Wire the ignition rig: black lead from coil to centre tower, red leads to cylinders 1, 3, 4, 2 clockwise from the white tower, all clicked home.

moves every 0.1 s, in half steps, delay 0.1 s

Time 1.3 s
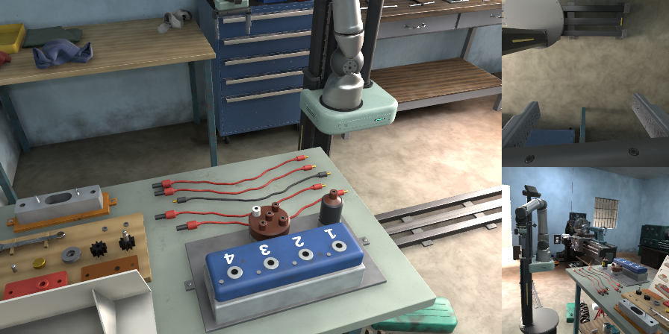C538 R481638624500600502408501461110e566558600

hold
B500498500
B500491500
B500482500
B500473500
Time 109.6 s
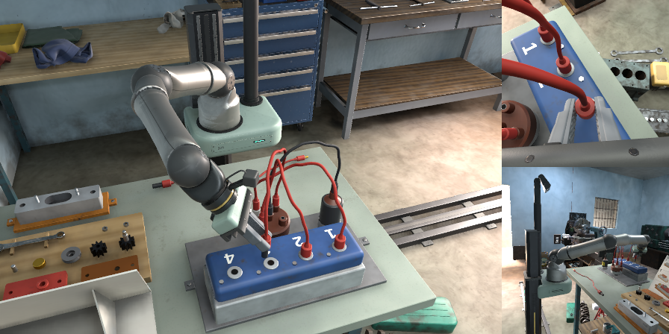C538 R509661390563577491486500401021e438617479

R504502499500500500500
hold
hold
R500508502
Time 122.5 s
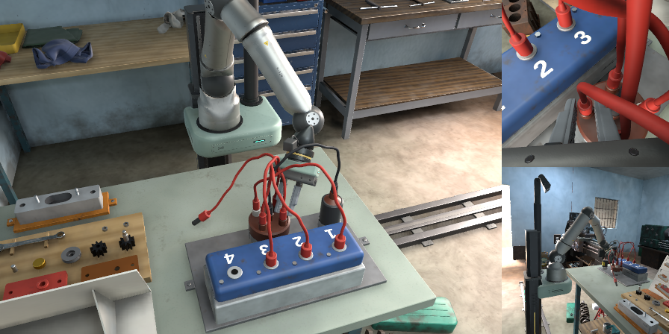C538 R518674426473572436407499538025e483573510

hold
R503492506
R508478519
R514462536
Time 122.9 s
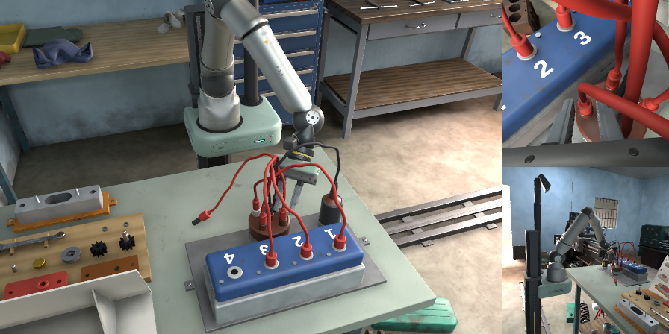C538 R518673426473572436407499538025e483572511

R518450553502498502500
R515452574509494509500
R508468598518486516500
R493496606527480524500
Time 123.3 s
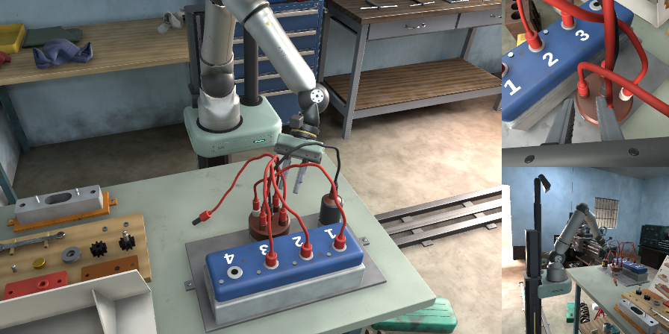C538 R522663438473573438407496536025e482566521

R471528603534478532500e488488529
R455556589536476533500
R444574574534476532500
R439578565534476531500
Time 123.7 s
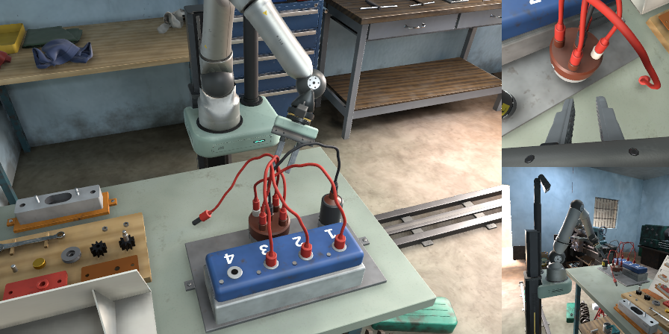C538 R516668460466580450406470515025e480563530

R438580561534476531500
R443572555531480528500
R452560548525482523500
R463546536520486519500
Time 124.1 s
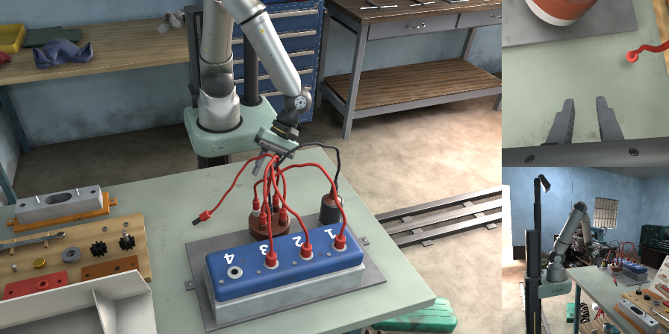C538 R503685473455581463415448489025e481566523

R475530525513492512500
R486518514507496507500
R495508505504498502500
hold
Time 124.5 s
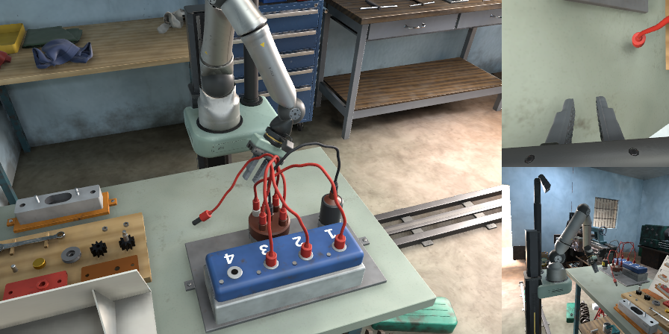C538 R497692479450580468422442477025e482568517

R500500500
hold
hold
R489498489504490502511
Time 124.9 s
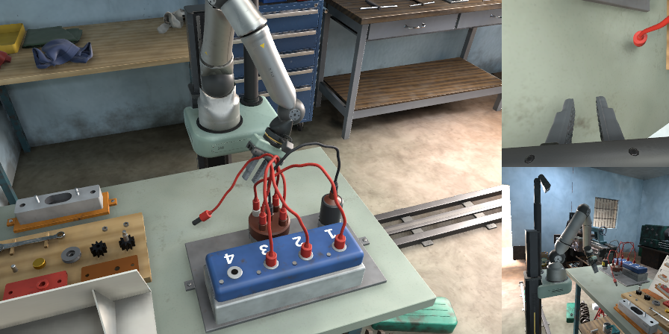C538 R497692479450580468422442476025e482569517

R475494477508478503500e475492507
R462492463512466503500
R454492452514454504500
R446490447517448506500
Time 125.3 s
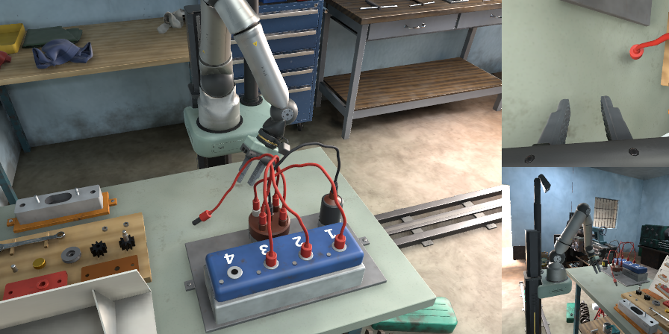C538 R492691475453581465428442461036e478567519

R440488444519444506500
R439488440519442506500
R439490440517444506500
R446506445513452506500
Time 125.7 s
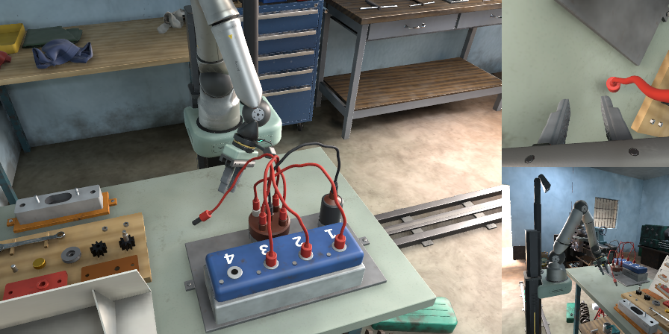C538 R480689462466585460454448428036e469564525

R454522450511462505500
R468536462508478503500
R481542473e476528453
R490536483e481524459
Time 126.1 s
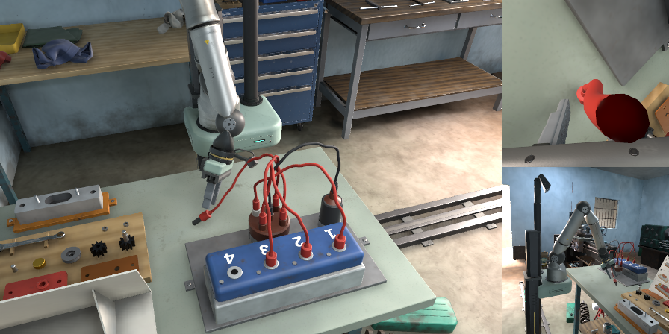C538 R469693451474588460478454414036e462567520

R492526487
R495514493
hold
hold
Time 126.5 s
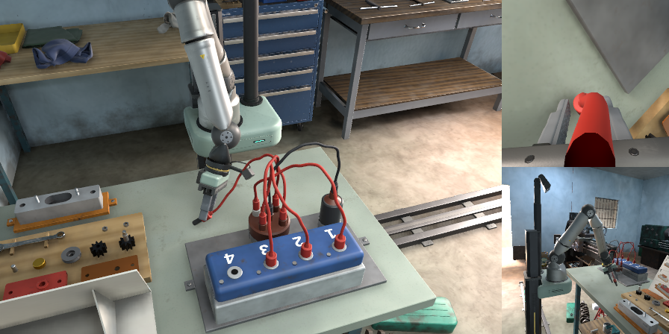C538 R468700448474588459478454414036e459571513

hold
hold
R502500500500500500464
hold
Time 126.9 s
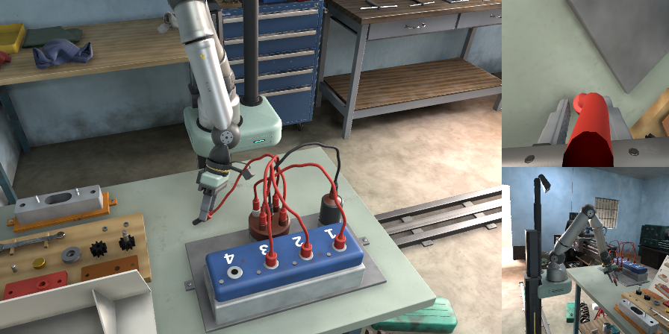C538 R468700448474588459478454414036e459571513

R500500500
hold
R498490498500500498500
R497472492499500494500
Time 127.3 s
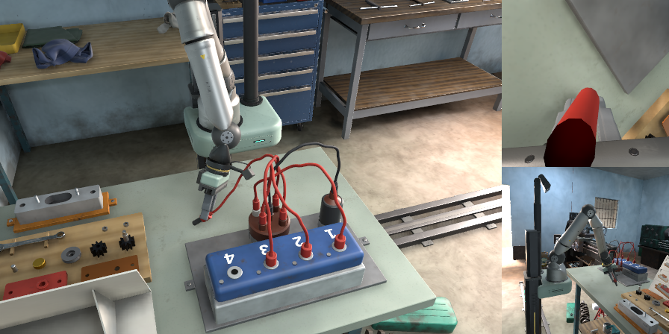C538 R468699448474588459478454414021e459571513

R494448485499500492500
R490426481501500492500
R488412470499500494500
R485404458497498496500
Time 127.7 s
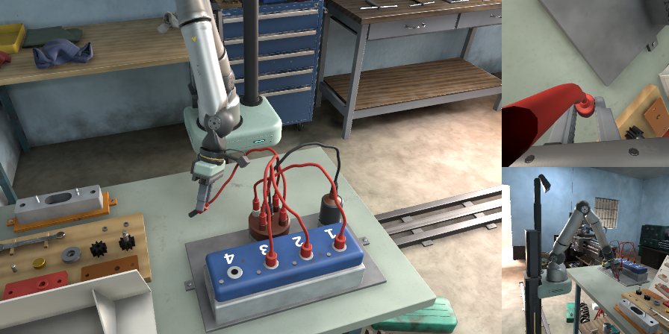C538 R466686445479589459476455414021e459566522

R487406442497498492500
R491416426500498482500e455506506
R497434411501498472500e429524475
R500452399502498466500
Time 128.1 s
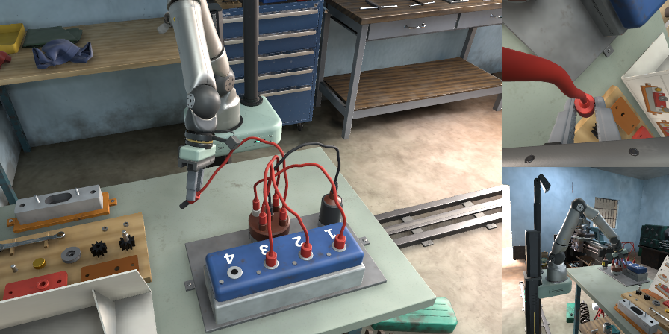C538 R464667431489590458472457414021e454564529

R503466392504498464500
R506478386505498462500
R514486387503498456500
R528488391506498450500
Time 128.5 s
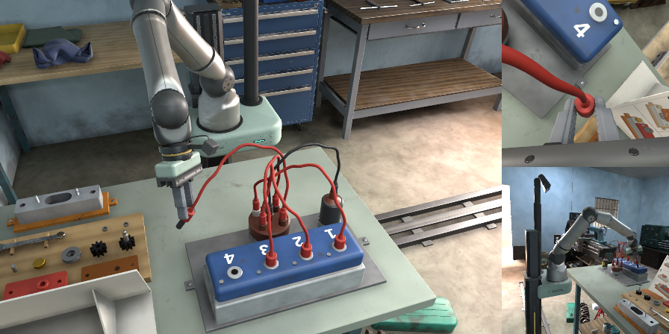C538 R465660407515591462463470412021e436576515

R552494406509500445500
R584502428509500443500
R595508451506500452500
R585512468504500468500e506560454
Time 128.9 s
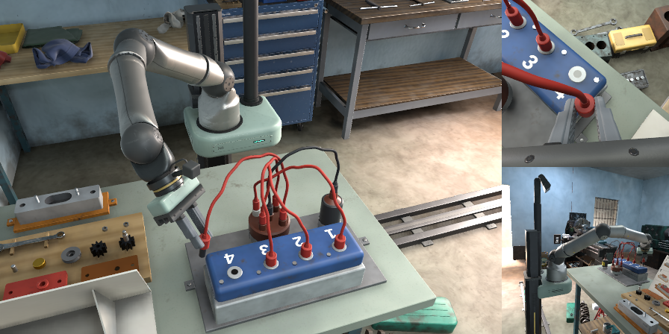C538 R479659388551580468456493411021e427599496

R563514480502500482500
R540514487501500492500
R521512491
hold
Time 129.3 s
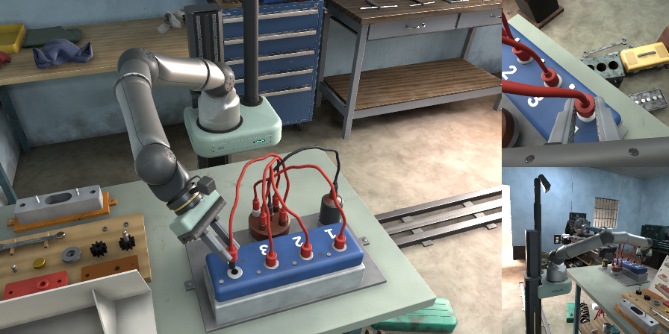C538 R491662384561574470455500410021e429609488

hold
hold
R500500500
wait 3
R500506500
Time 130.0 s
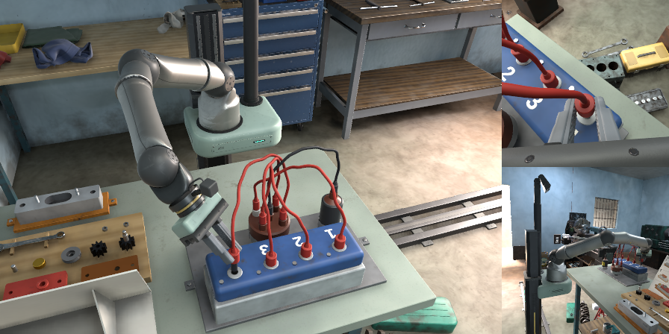C538 R491663383560574470455500411021e429609487

R502514500
R502520500500500498500
R500522500
R498524500
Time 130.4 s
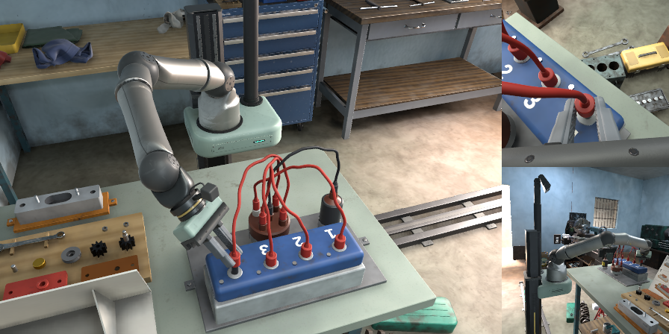C538 R491665384561573470455500411021e429610487

R502530500
R500530500
R500534500
R502534500
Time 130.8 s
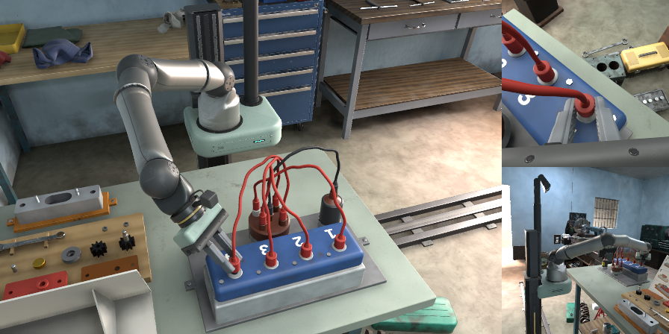C538 R491670384561573469455500411021e428612486

R502534498
R502522500
hold
R502508500
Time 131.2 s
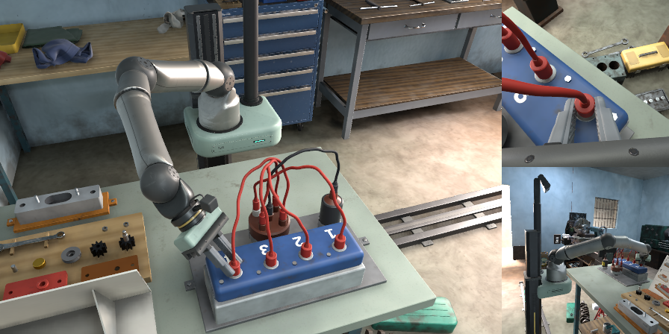C538 R491672384562572469455500411021e427614486

R502500500
R502496500502500502500
hold
hold
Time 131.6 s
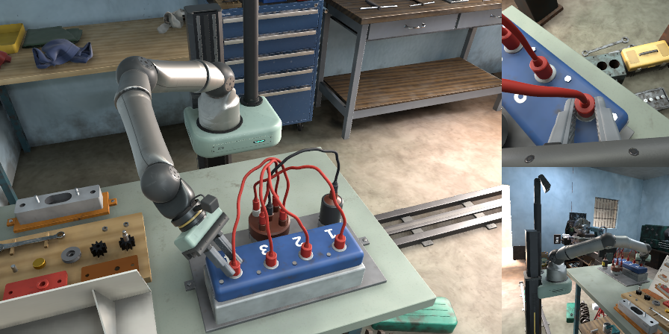C538 R491672384561573469455500411021e428613486

R500496500500500500540
R500496500500500500540
R500498500500500500540
R500502500500500500526
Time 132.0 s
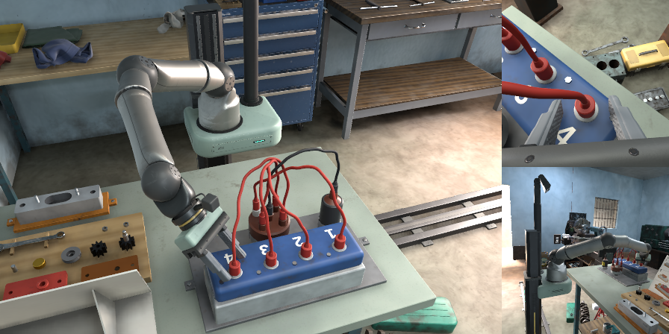C538 R492672384561573469455500411062e428613486

hold
hold
R491494505
R476482511
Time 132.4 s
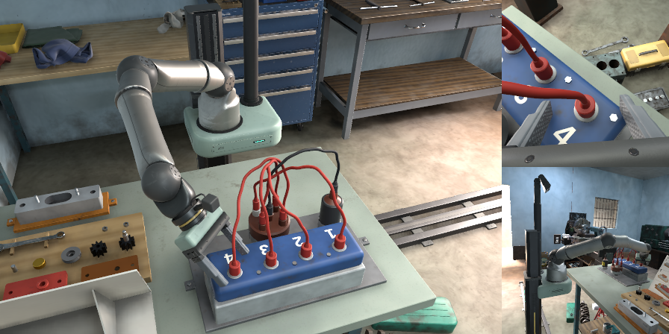C538 R491672384561573469455500411080e428613486

R459466525
R447452538
R442444557502502500500
R446446578502504500500e452442579
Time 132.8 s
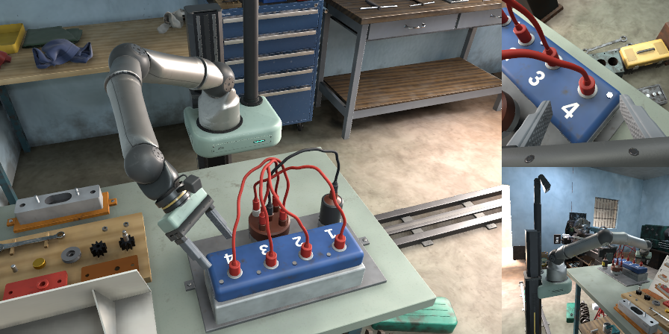C538 R482663390560573469455500411080e422607493

R458458596502508502500e456434593
R474476608503512504500
R486488615505514505500
R487490617505514505500
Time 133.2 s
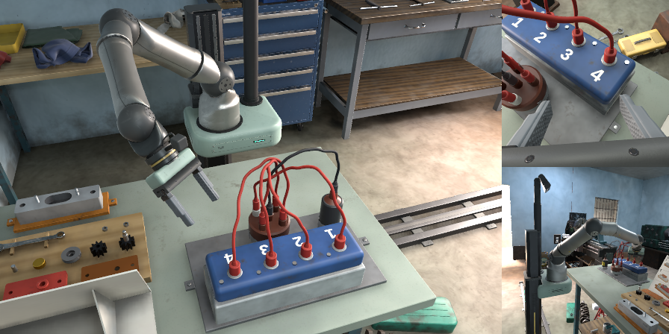C538 R474656412556575466448500415080e414592513

R486492609503514504500
R490494594503512504500
R493496572504508502500
R496498550504506500500
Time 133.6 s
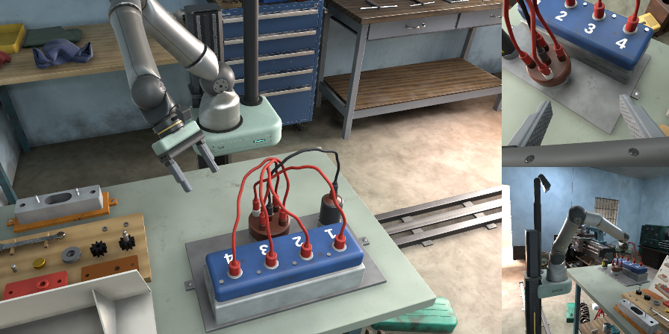C538 R471654434550578462439500420080e416578536

R499498528502504500500
R499498510
R500500502
hold
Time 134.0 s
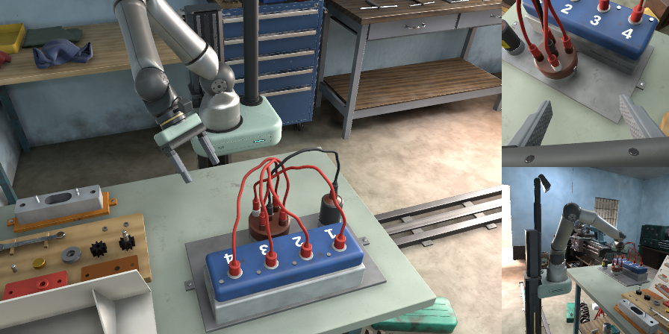C538 R471653440548579461437500422080e418574543

hold
hold
hold
hold
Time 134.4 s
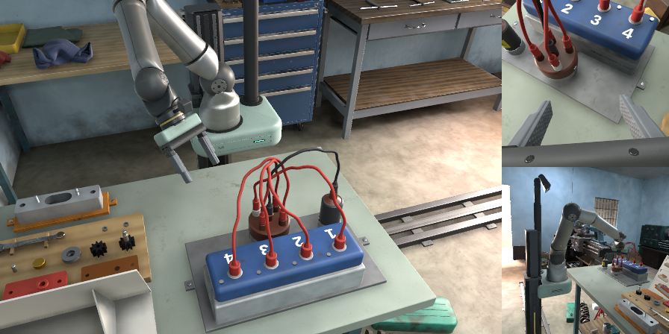C538 R471653440548579462438500422080e418574543

hold
hold
hold
hold
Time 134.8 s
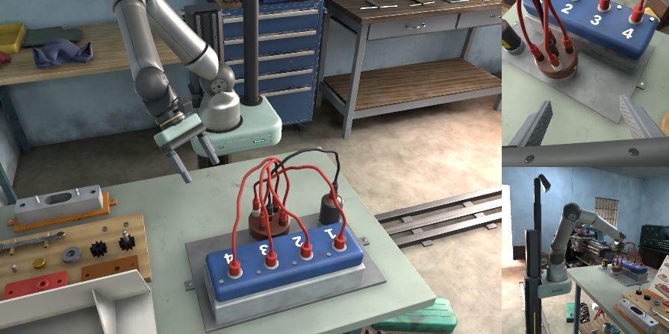C538 R471653440548579462438500422080e418574543

done
